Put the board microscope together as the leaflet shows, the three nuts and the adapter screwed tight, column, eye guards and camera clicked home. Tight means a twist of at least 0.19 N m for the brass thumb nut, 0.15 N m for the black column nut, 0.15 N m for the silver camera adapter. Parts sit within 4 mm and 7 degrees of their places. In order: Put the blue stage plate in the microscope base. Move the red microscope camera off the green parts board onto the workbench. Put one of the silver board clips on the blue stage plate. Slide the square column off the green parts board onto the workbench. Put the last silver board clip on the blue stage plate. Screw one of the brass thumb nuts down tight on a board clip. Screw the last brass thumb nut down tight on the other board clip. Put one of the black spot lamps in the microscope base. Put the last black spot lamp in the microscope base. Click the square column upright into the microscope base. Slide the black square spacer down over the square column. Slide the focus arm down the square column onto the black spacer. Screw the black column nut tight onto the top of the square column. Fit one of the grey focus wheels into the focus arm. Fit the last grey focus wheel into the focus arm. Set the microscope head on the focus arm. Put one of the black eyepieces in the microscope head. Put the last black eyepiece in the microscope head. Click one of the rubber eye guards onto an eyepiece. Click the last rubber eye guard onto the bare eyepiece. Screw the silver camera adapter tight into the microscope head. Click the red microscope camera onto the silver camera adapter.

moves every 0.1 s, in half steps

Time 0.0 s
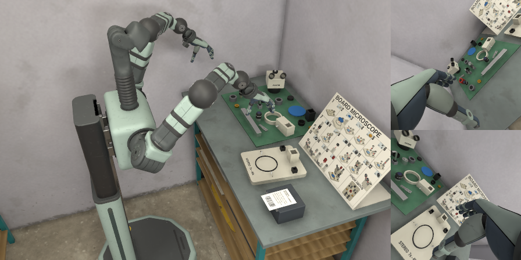C539 R556732554500600501596499529080t513490603i518589604m503589605r489590602e498666489 L499721644501600500404501470081t513510603i518411604m503411605r489410602e448654581

R497498499 L497498499
R493500485501498502500
R488504464502492506500
R481508433502484512500
R470512400502478518500
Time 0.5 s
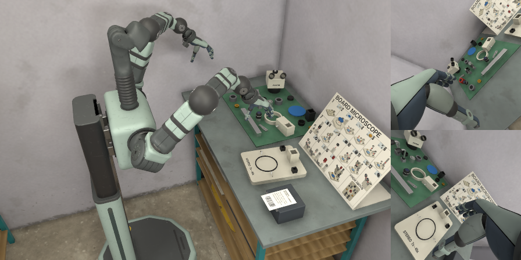C539 R552733544494600501593505537080t513490603i518589604m503589605r489590602e498666479 L499721645501600500404501470081t513510603i518411604m503411605r489410602e448654581

R464514381503472522500
R459516372504470524500
R457516373502470527500
R460518374502468527500
R460518376502468527500e475546403 L498500501
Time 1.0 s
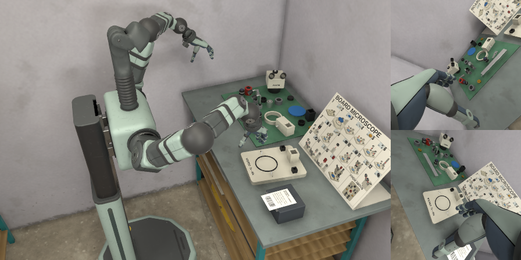C539 R541738510472596499575523562080t513490603i518589604m503590605r489590602e494673445 L499720644501600500404501470081t513510603i518411604m503411605r489410602e448654581

R461516378502470525500e474544420
R463514384501472523500
R465512396501476523500
R472510419502480518500
R482506443500486513500
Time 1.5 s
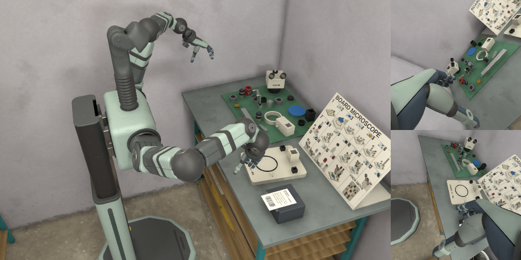C539 R532742482455589494553533578080t513490603i518589604m503590605r489590602e487682428 L499720644501600500404501470081t513510603i518411604m503411605r489410602e448654581

R490502468498492507500e501506497
R494498489
hold
hold
hold
hold
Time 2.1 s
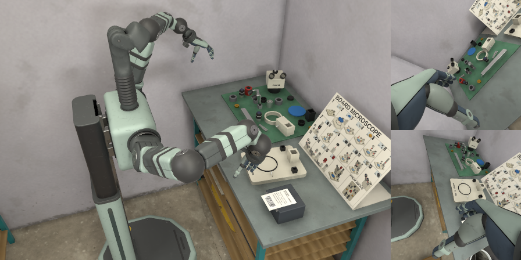C539 R531742480454588492551534579080t513490603i518589604m503590605r489590602e486683428 L499720644501600500404501470081t513510603i518411604m503411605r489410602e448654581

hold
R496498501
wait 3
B501502496
B504507485
B509513470
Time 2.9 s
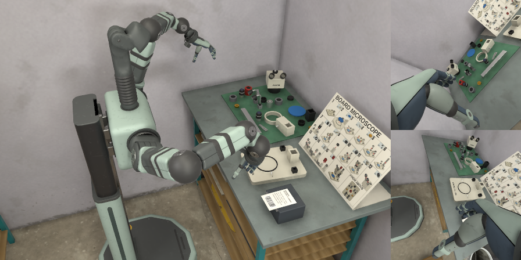C539 R530742478453588493553534577080t513490603i518589604m503590605r489590602e485683428 L503720643501600500404501473081t513510603i518411604m503411605r489410602e449654582

B514519456
B518524445
B520528437
B522530431
B523531428
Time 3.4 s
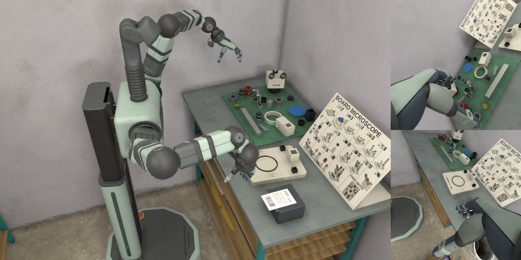C539 R524742471453588504570535563080t513490603i518589604m503590605r489590602e469683431 L535721638501600500400501496081t513510603i518411604m503411605r489410602e467654589

B523530428
B521528433
B519526440
B516522450
B512516462
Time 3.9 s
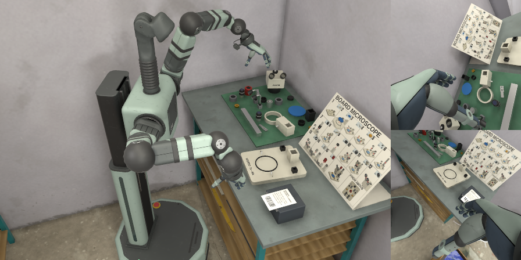C539 R516742464455588514582535546080t513490603i518589604m503590605r489590602e452683439 L564721625500600500402500519081t513510603i518411604m503411605r489410602e488654593

B507510477
hold
hold
hold
hold
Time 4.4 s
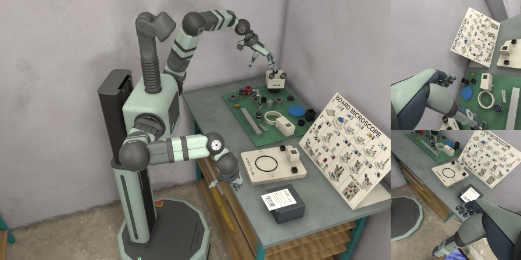C539 R514742463455588516583534544080t513490603i518589604m503590605r489590602e449683440 L566720622501600500402501521081t513510603i518411604m503411605r489410602e491654592

hold
hold
hold
hold
hold
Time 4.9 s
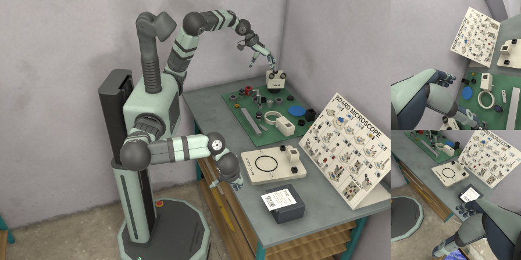C539 R514742463455588515583534544080t513490603i518589604m503590605r489590602e450683440 L567720622501600500402501521081t513510603i518411604m503411605r489410602e492654593

Lt500501500i500498500
Lt500507497i500492496m500495498r500498499
Lt500514493i500486492m500490494r500492496
Lt499517489i500481487m500483488r500488493
Lt500514488i500485489m500487490r500483488
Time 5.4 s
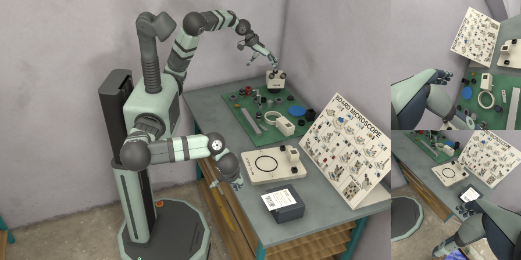C539 R514742463455588516583534544080t513490603i518589604m503590605r489590602e450683440 L567720622501600500402501521081t512525595i518396596m503398597r489400597e492654593

Lt500508492i500491492m500491493
Li500496495m500494495r500492493
Lm500496497r500496497
Li500501501m500499500r500501500
L506510504500498500500t500497503i500506505m500504504r500505504
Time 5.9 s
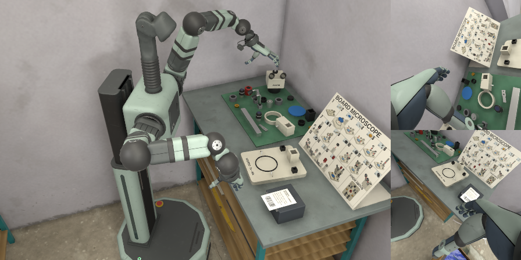C539 R514742463455588515583534544080t513490603i518589604m503590605r489590602e450683440 L567721622501600500402501521081t513530590i518391591m503390592r489391589e492654593

L518526509500494500500t500493506i500509508m500508507r500509507
L539550517497490499500t500490508i500511508m500511508r500510508
L560574525497484499500t500491507i500506504m500506504r500505504
L572590529497480499500t500493504i500505503m500506503r500505503
L577598530497478497500t500499501i500504501m500501500
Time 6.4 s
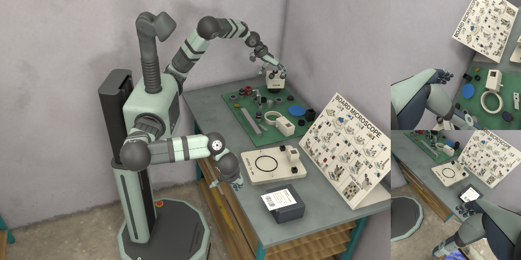C539 R514742463455588516583534544080t513490603i518589604m503590605r489590602e450683440 L582739627501600498400501508081t512519599i518402599m503401600r489401597e506661596

L577600530497478497500t500496501i500509504m500505502
L577600530497478497500t500504497i500501500m500502501
L577600532499476496500t500501500
L577600532499476496500t500497501i500499499m500499500
L579598529497478497500t500486505i500506502m500503500
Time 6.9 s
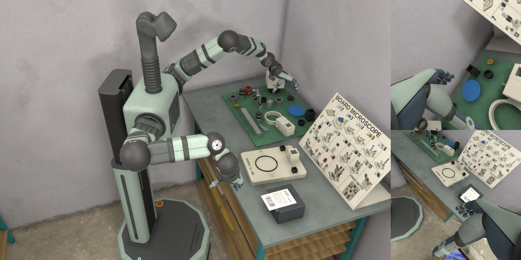C539 R514742463455588515583534544080t513490603i518589604m503590605r489590602e450683440 L604766635503600496401502487081t512517600i518406600m503404601r489403598e526679604

L576596528497478497500t500499500i500499500m500500501
L570588528499480496500t500497501i500499500m500501501
L562580524499482496500t500490502i500503501m500503501
L550564520499484496500t500504499i500498499m500499500
L534542514499488496500
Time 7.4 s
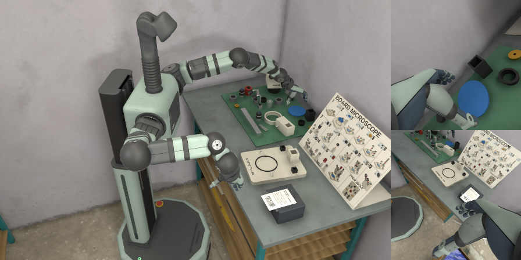C539 R514742464455588515583534544080t513490603i518589604m503590605r489590602e449683440 L621788641505600495405504470081t512511602i518407601m503405602r489403598e538704613

L517520507
L505506503
Li500499500
hold
hold
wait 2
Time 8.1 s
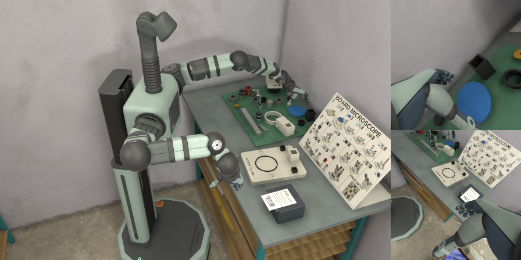C539 R514742463455588515583534544080t513490603i518589604m503590605r489590602e449683440 L623790642506600495405504469081t513518600i518404600m503403602r489403598e538709614

L496498499
hold
hold
hold
L498512501
L497526499
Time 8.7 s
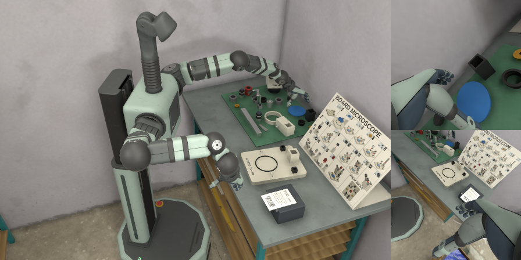C539 R514742463455588515583534544080t513490603i518589604m503590605r489590602e449683440 L622791642506600495405504469081t513518600i518404600m503403602r489403598e539709614

L497536499
L498540501500502500500
L498536501
L498526501
hold
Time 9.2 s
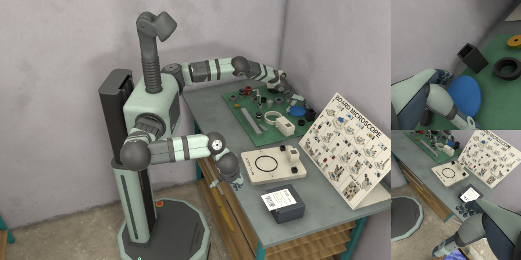C539 R514742463455588515583535544080t513490603i518589604m503590605r489590602e449683440 L622800642506600495405504470081t513518600i518404600m503403602r489403598e539717615

L496502501
hold
hold
Lt500497502i500501501m500502501r500501501
Lt500493503i500505503m500505503r500504503
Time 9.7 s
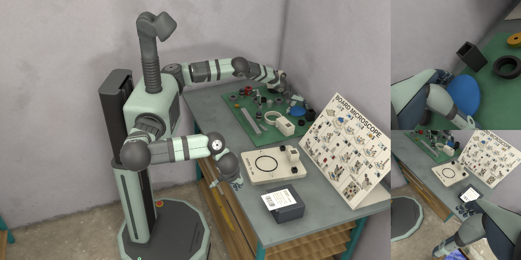C539 R514742463455588515583534544080t513490603i518589604m503590605r489590602e449683440 L622801642506600495405504470081t512517601i518404601m503404602r489403598e539717616

Lt500493503m500505503r500505503
Lt500493503i500506504m500505503r500506503
Li500505503m500506502r500506502
Lt500498501i500505502m500506501r500505501
Lt500499500i500502501m500501500r500505501
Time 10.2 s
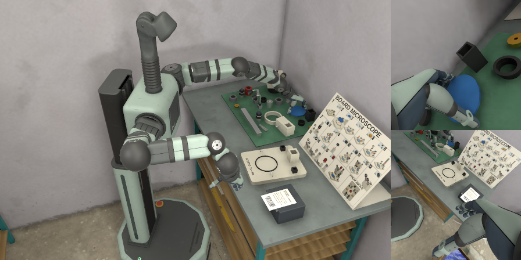C539 R514742463455588515583534544080t513490603i518589604m503590605r489590602e449683440 L622801642506600495405504470081t512512603i518410604m503411605r490412602e539717616

Lt500493502i500503501m500501500r500505500
L497496499t500486503i500506502m500502500
L497486499t500484504i500508503m500504501
L498474501r500503501
L498468501t500484503i499511503m500508500r500504501
